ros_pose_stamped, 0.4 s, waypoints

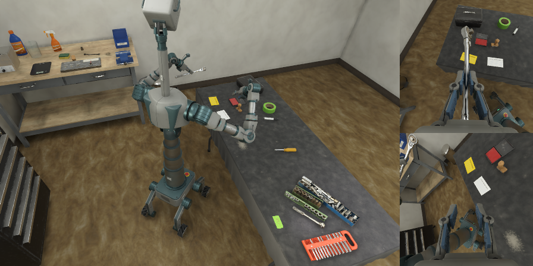R 480 -286 346, 34 61 -72, 34 -79 -51, 40. L 577 164 364, 59 -39 -71, -56 -83 0, 11. Base. Camera -956 -732 1427, 63 33 -71, 47 -88 1
right_pose: {position: {x: 0.4797, y: -0.2857, z: 0.3464}, orientation: {x: -0.919, y: -0.114, z: -0.224, w: 0.303}}
right_gripper: {position: 0.0404}
left_pose: {position: {x: 0.5774, y: 0.1639, z: 0.3645}, orientation: {x: 0.884, y: -0.272, z: 0.365, w: 0.110}}
left_gripper: {position: 0.0108}
base: {forward: 0.0000, left: 0.0000, turn_left: 0.000}

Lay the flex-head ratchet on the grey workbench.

right_pose: {position: {x: 0.4798, y: -0.2851, z: 0.3465}, orientation: {x: -0.919, y: -0.114, z: -0.224, w: 0.303}}
left_pose: {position: {x: 0.5775, y: 0.1647, z: 0.3651}, orientation: {x: 0.883, y: -0.272, z: 0.366, w: 0.110}}
left_gripper: {position: 0.0000}
base: {forward: 0.0843, left: 0.0633, turn_left: 0.103}
